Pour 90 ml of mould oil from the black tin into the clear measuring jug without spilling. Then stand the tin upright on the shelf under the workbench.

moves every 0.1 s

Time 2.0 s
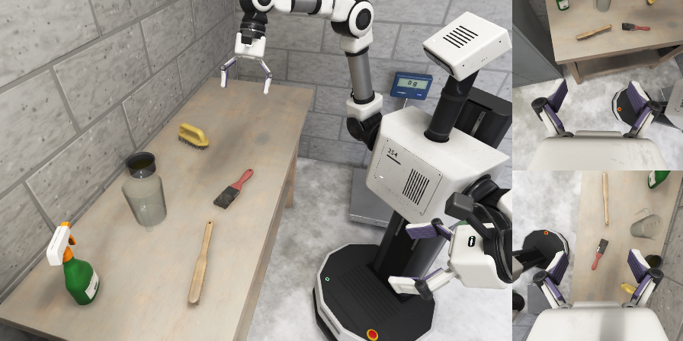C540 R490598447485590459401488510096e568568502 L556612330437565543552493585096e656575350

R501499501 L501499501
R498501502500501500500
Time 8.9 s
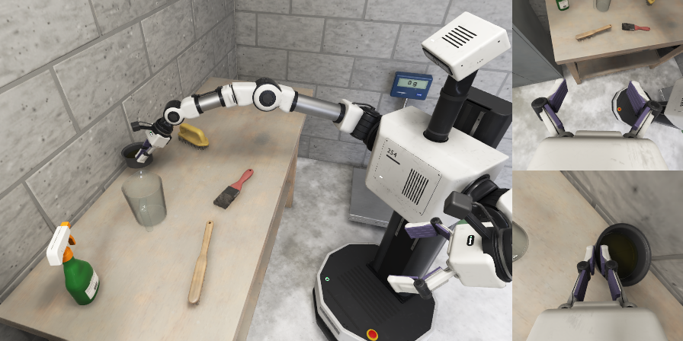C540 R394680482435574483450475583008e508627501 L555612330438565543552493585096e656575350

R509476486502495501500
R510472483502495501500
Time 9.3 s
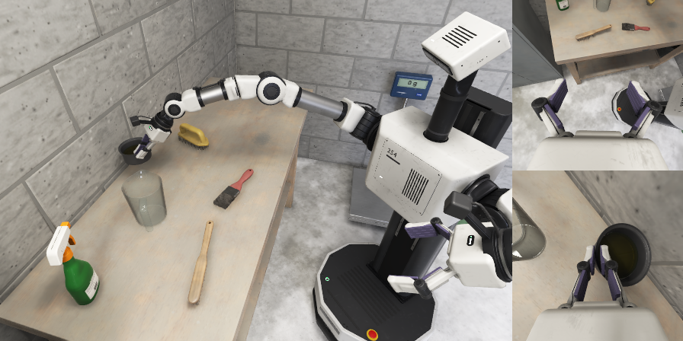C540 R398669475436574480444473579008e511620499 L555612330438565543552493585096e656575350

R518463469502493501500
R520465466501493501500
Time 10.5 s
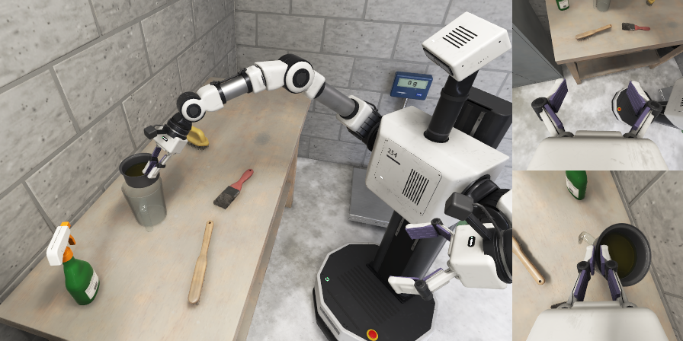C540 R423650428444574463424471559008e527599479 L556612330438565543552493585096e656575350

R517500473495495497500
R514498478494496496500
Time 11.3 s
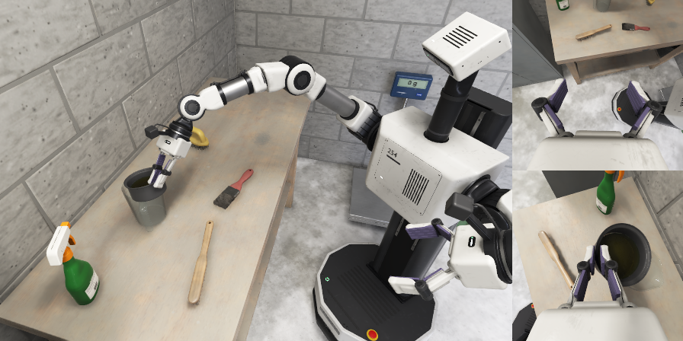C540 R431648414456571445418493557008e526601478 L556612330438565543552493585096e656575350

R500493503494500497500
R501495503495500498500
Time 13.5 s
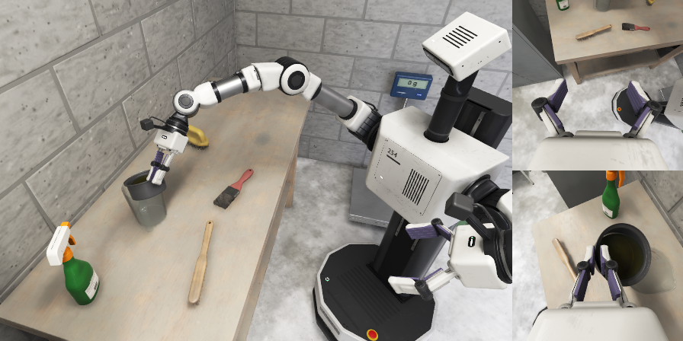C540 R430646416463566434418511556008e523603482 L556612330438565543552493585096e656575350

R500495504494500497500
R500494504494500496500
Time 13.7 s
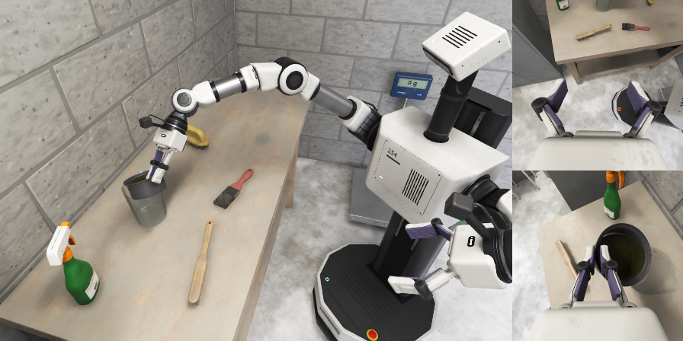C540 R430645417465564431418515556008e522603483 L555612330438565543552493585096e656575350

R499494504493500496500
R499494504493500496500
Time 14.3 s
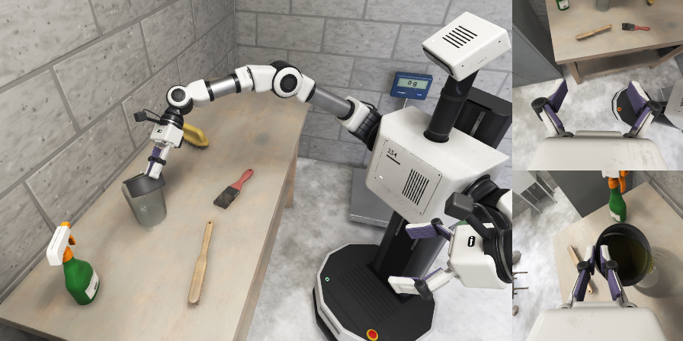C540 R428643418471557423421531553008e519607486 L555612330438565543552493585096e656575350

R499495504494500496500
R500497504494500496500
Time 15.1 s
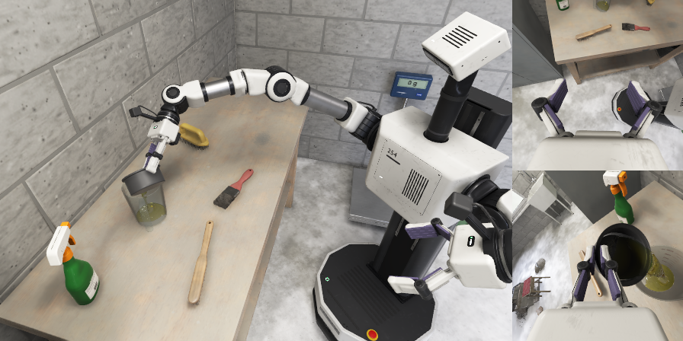C540 R426641421477547415426548547008e515612489 L555612330438565543552493585096e656575350

R500498504496500497500
R500498503496500498500
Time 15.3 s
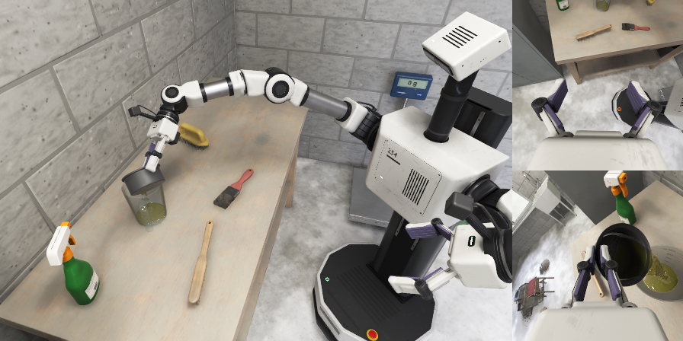C540 R426641422478546414427551545008e514614489 L556612330438565543552493585096e656575350

R501498502497500499500
R501498502
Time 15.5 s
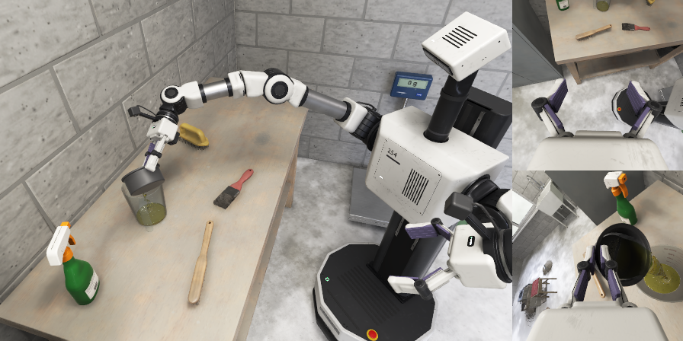C540 R425641422479544413428553544008e514615490 L555612330438565543552493585096e656575350

hold
hold
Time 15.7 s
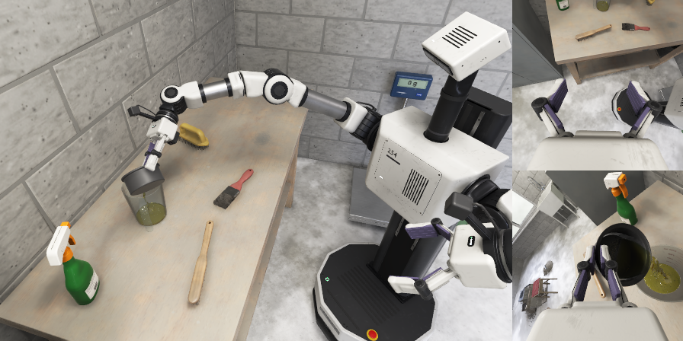C540 R425641422479543412428553544008e514615490 L555612330438565543552493585096e656575350

hold
hold
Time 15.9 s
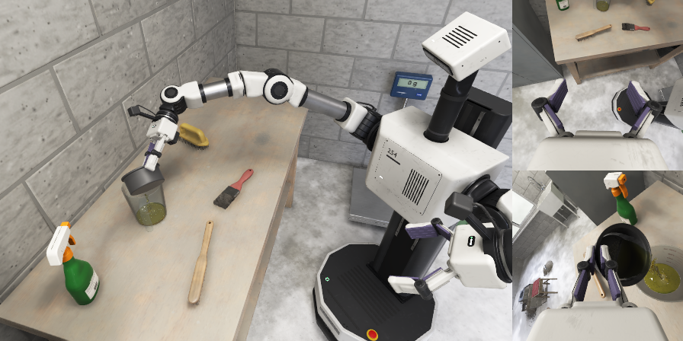C540 R425641422479543412428553544008e514615490 L555612330438565543552493585096e656575350

R502499500499500500500
hold
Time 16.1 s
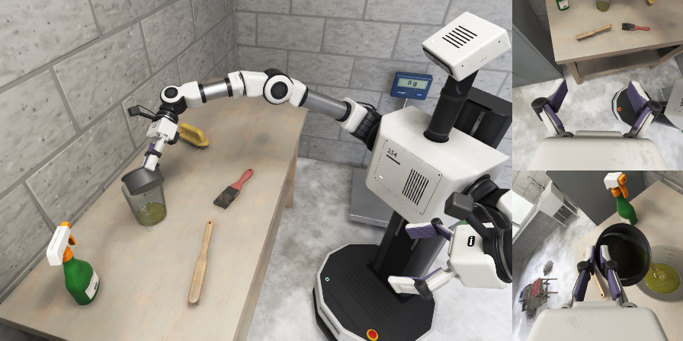C540 R425640422479543412428554544008e514615490 L555612330438565543552493585096e656575350

R502499501500500500500
hold
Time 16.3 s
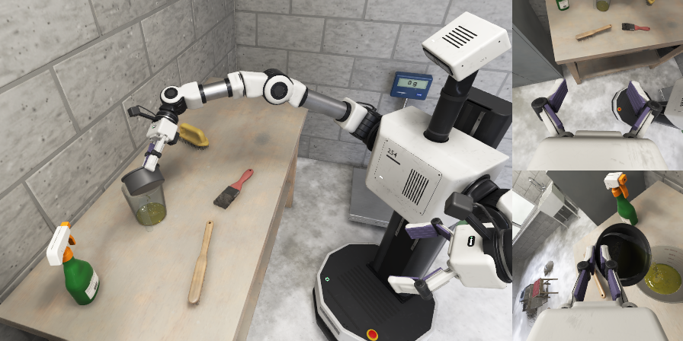C540 R425641422479543412428554544008e514615490 L555612330438565543552493585096e656575350

R503499500502500502500
R504500498504500504500
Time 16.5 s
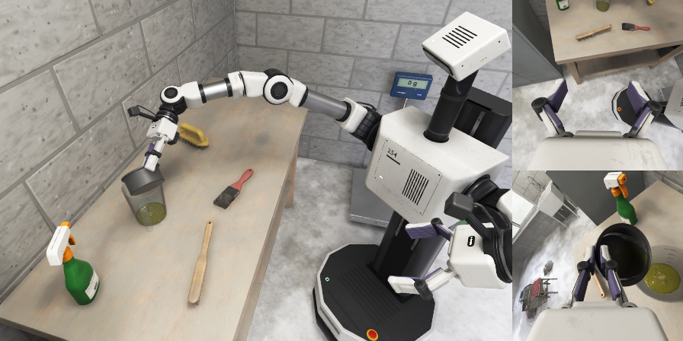C540 R425641422479544413427553544008e514615490 L555612330438565543552493585096e656575350

R506500496507500505500
R507501495509500506500
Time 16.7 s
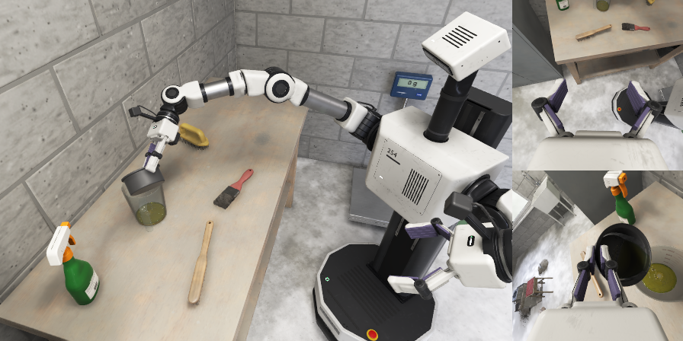C540 R426641421477546414426550546008e515613489 L555612330438565543552493585096e656575350

R507502495510500507500
R506502495509500507500
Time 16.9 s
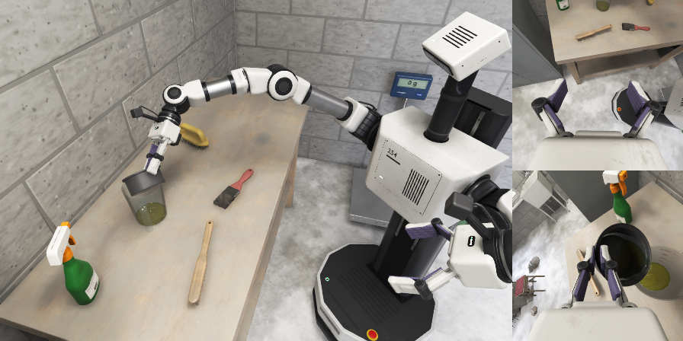C540 R427641420475550417424543549008e517610488 L555612330438565543552493585096e656575350

R505502497507500505500
R503500499505500504500
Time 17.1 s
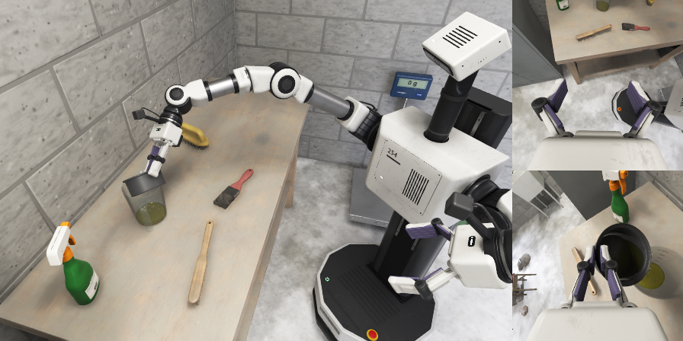C540 R428642419472555421422535552008e518608487 L556612330438565543552493585096e656575350

R502500500
hold
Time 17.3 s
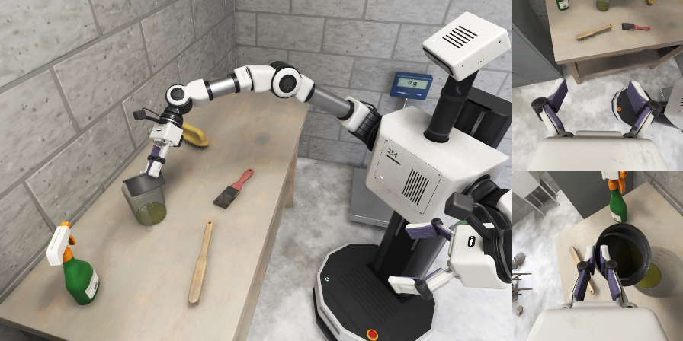C540 R428643419472556422421533552008e519608486 L556612330438565543552493585096e656575350

hold
hold
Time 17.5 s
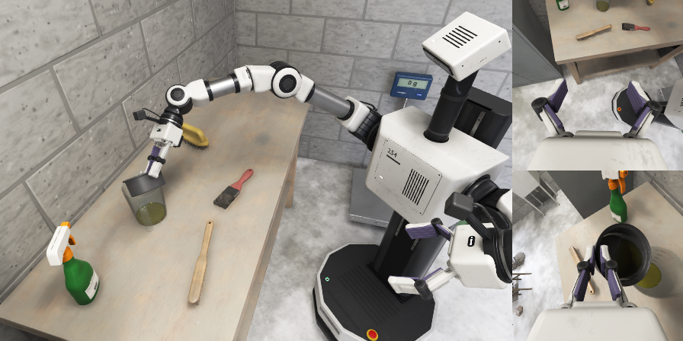C540 R428643419472556422421533552008e519608486 L555612330438565543552493585096e656575350

hold
hold
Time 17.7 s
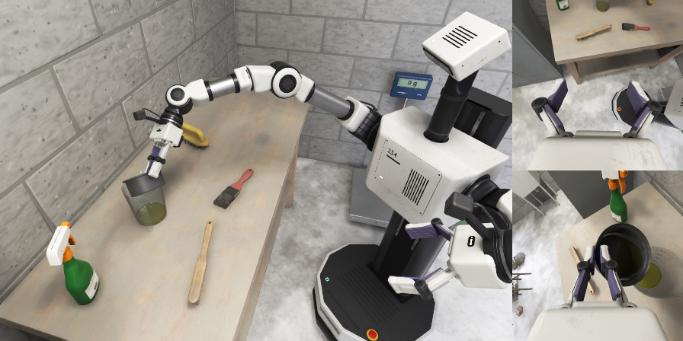C540 R428643419472556422421533552008e519608486 L555612330438565543552493585096e656575350

R502499502
hold
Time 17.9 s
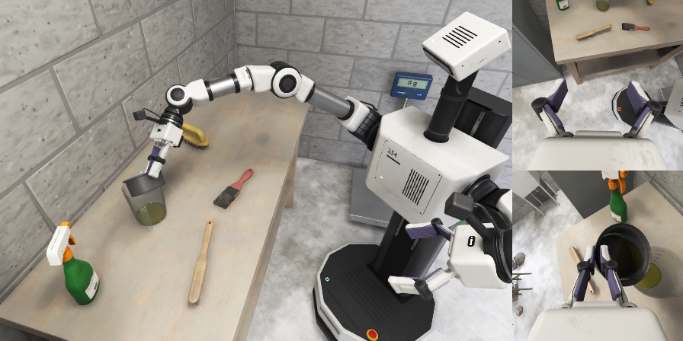C540 R428643419472556422421533552008e519607486 L555612330438565543552493585096e656575350

hold
hold
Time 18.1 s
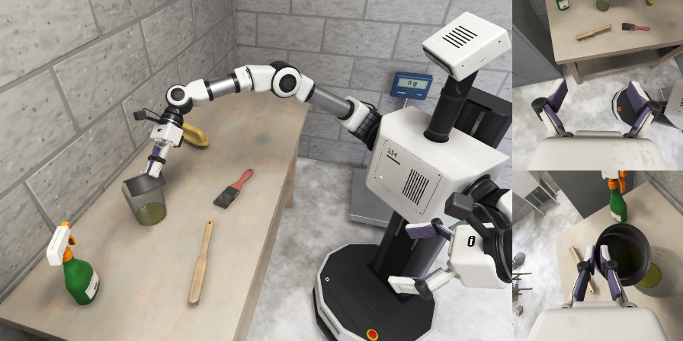C540 R428643419472556422421533552008e519607486 L555612330438565543552493585096e656575350

hold
hold
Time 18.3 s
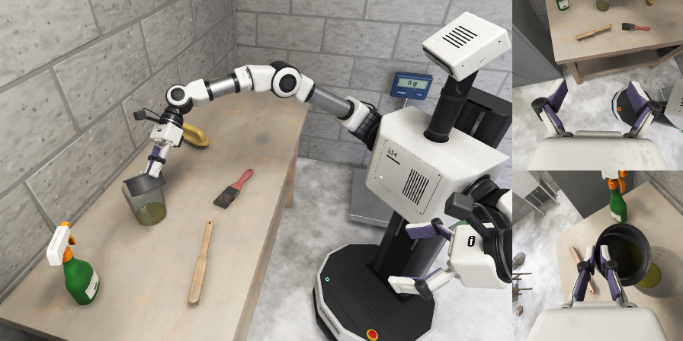C540 R428643419472556422421533552008e519607486 L556612330438565543552493585096e656575350

hold
hold
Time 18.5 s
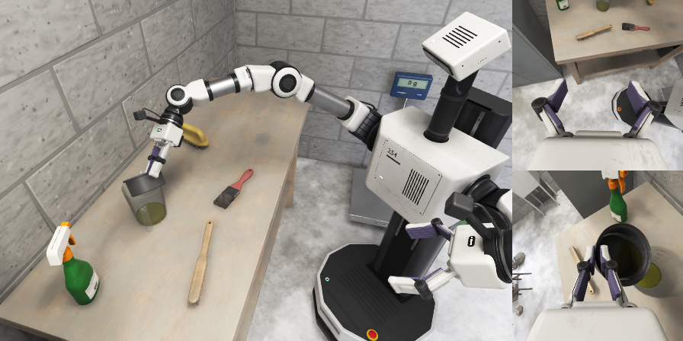C540 R428643419472556422421533552008e519607486 L555612330438565543552493585096e656575350

hold
hold
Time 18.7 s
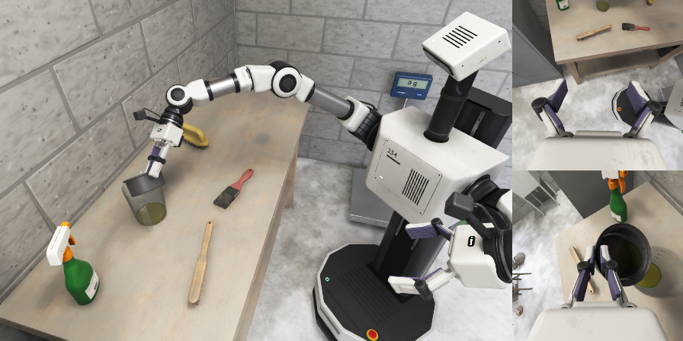C540 R428643419472556422421533552008e519607486 L555612330438565543552493585096e656575350

R502499500501500501500
R503500499503500503500
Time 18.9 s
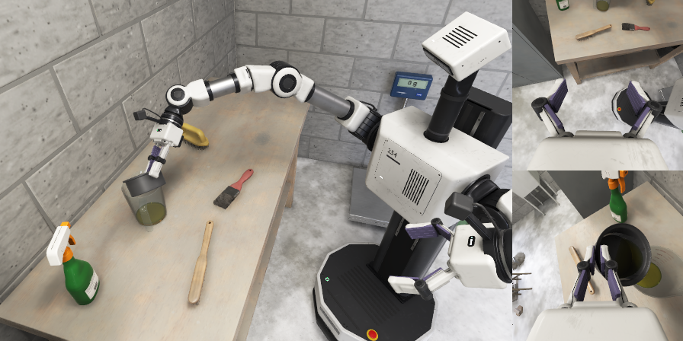C540 R428643419471556423421532553008e519607486 L555612330438565543552493585096e656575350

R504502497506500505500
R505503497508500506500
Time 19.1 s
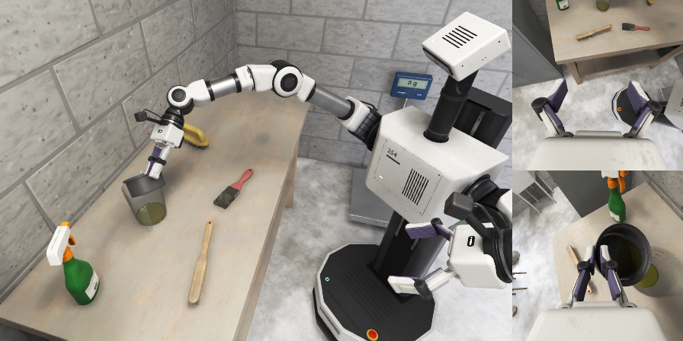C540 R428644418470558425420528554008e520606485 L555612330438565543552493585096e656575350

R505505496511500508500
R505507495513500510500
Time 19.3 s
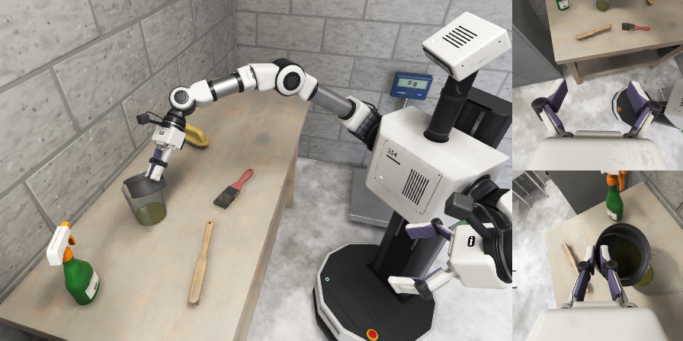C540 R429645417466562429419519555008e522604484 L556612330438565543552493585096e656575350

R505509495515500511500
R506510496516500511500
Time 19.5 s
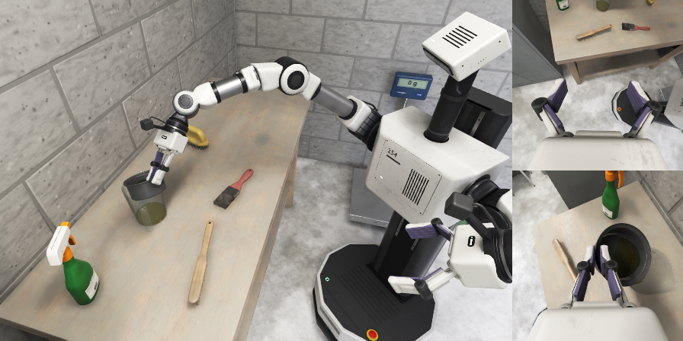C540 R430647416461566436418507557008e524602481 L555612330438565543552493585096e656575350

R506512497516500512500
R506512498515499512500
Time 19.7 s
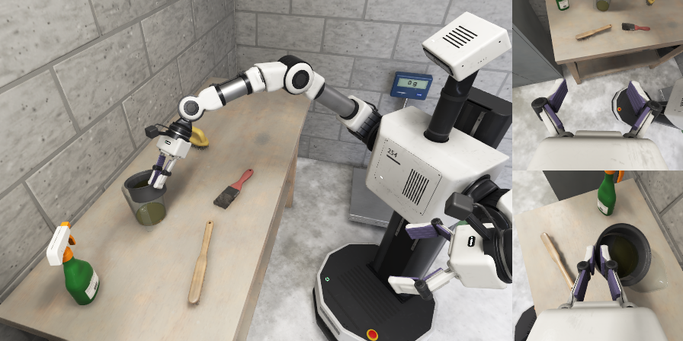C540 R431650415456570444418494557008e526600478 L556612330438565543552493585096e656575350

R509510499513498510500
R514508498511495508500
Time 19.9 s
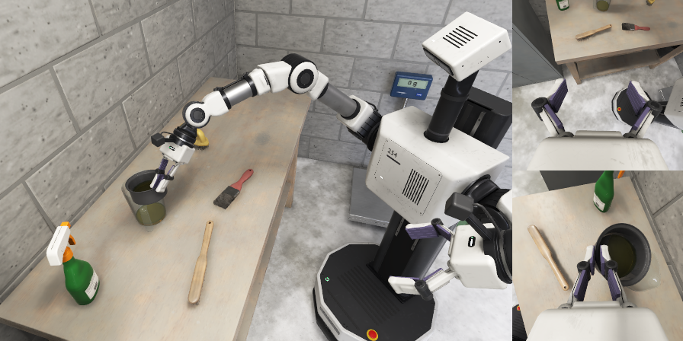C540 R432652414451571450418482554008e529598476 L556612330438565543552493585096e656575350

R522504498509492506500
R528503498506490505500
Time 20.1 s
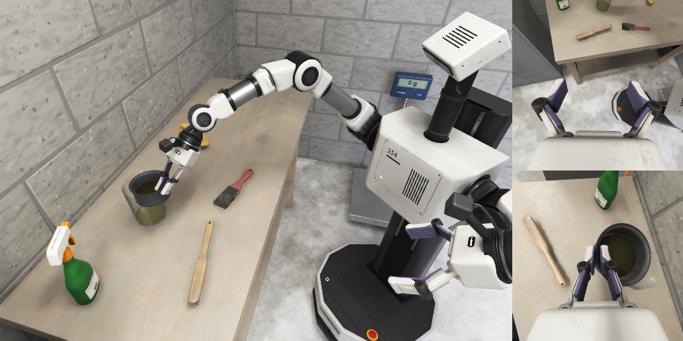C540 R435653414450572452417476550008e532595475 L555612330438565543552493585096e656575350

R534501498503488503500
R539501498501486500500
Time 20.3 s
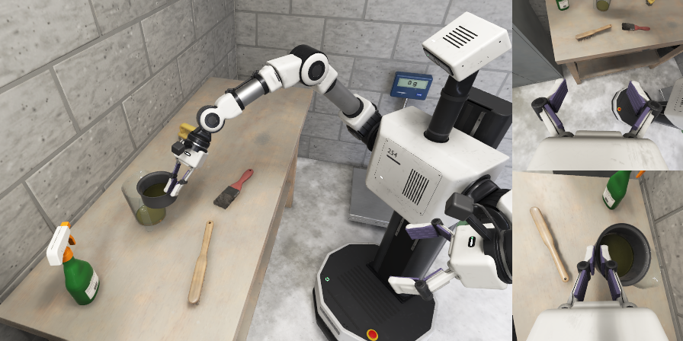C540 R443654413452572450414471541008e536591476 L556612330438565543552493585096e656575350

R542503498500485499500
R544505498500485499500
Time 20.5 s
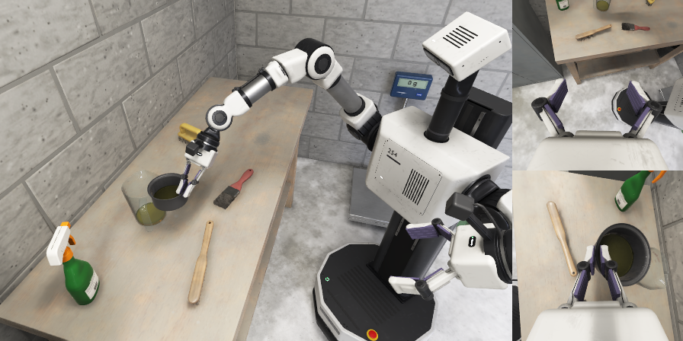C540 R449655413456572447411471534008e540587477 L556612330438565543552493585096e656575350

R546507499500485500500
R548509500500485500500
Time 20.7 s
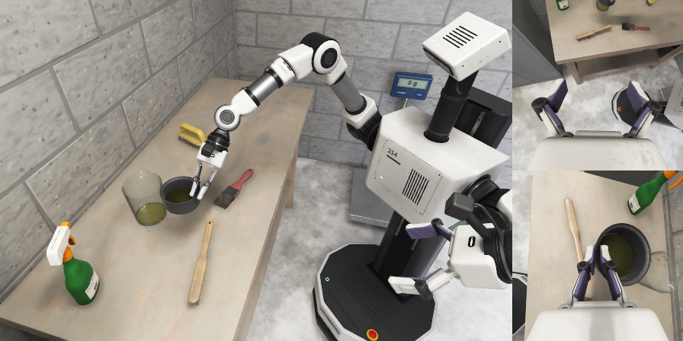C540 R460656412463572442407470522008e544584479 L556612330438565543552493585096e656575350

R550510502500485499500
R551511503500485499500
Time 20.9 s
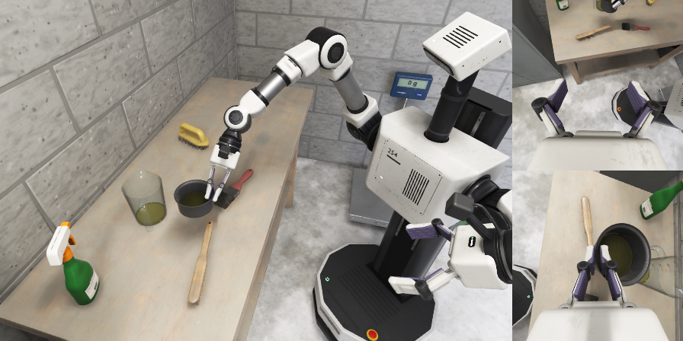C540 R470659412469572438405470513008e548581480 L556612330438565543552493585096e656575350

R554513503500485499500
R555514504500486499500
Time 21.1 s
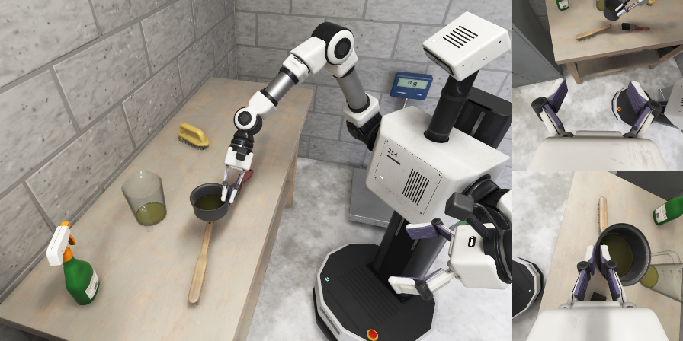C540 R478661413474572436405470505008e552578480 L556612330438565543552493585096e656575350

R556515506500486499500
R556515507499486499500
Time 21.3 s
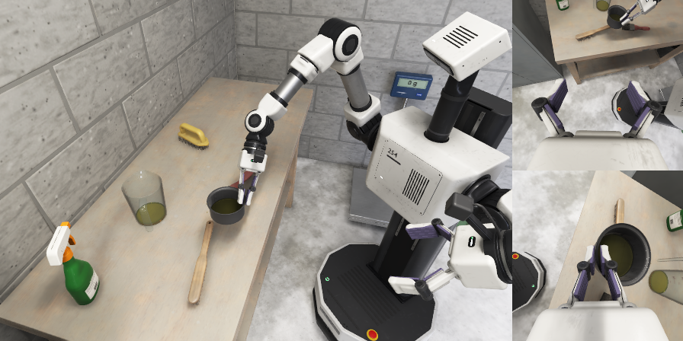C540 R492665414482573434405470494008e556576480 L556612330438565543552493585096e656575350

R557516508499487500500
R556516509500488500500
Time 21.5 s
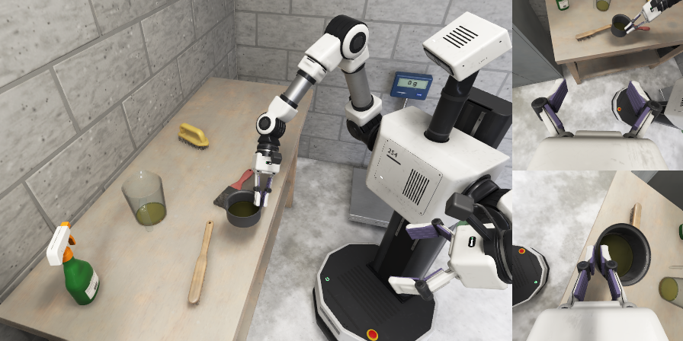C540 R504668415488572432406470485008e561574479 L556612330438565543552493585096e656575350

R557516510500489499500
R557516511499489499500
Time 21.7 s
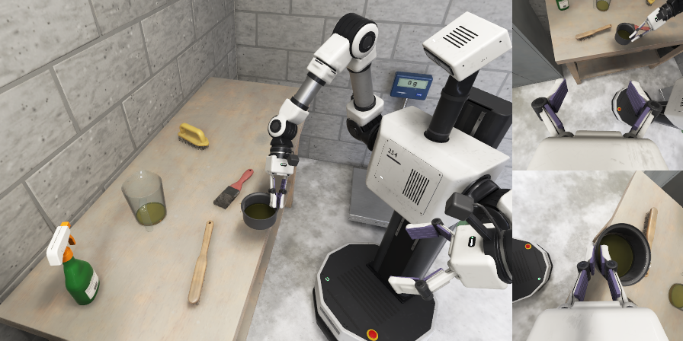C540 R516672417493573432407470478008e566573477 L556612330438565543552493585096e656575350

R554514512499490500500
R551513513499491500500
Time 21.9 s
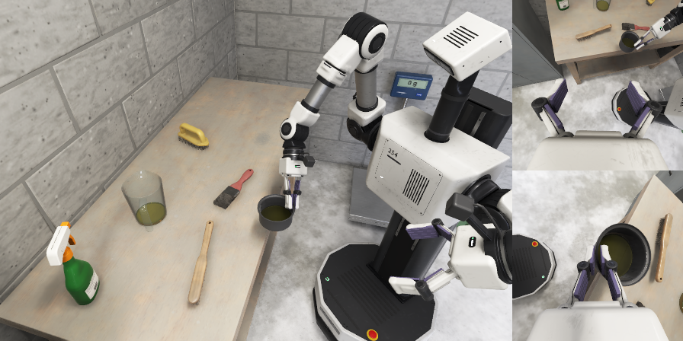C540 R527675419497572431409469472008e571572474 L556612330438565543552493585096e656575350

R544510512499492499500
R535507510499494499500
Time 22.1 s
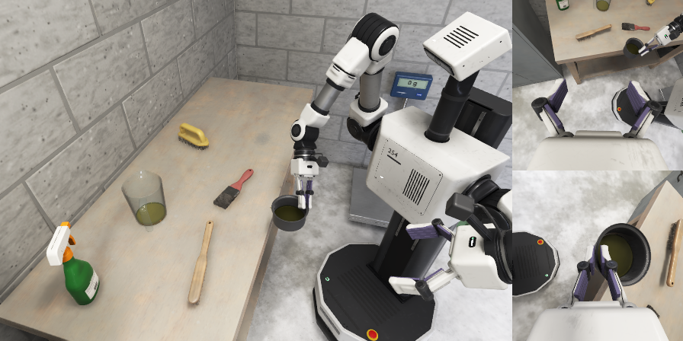C540 R536678422500572431411469468008e576572471 L556612330438565543552493585096e656575350

R524505507499496499500
R516503505499497500500
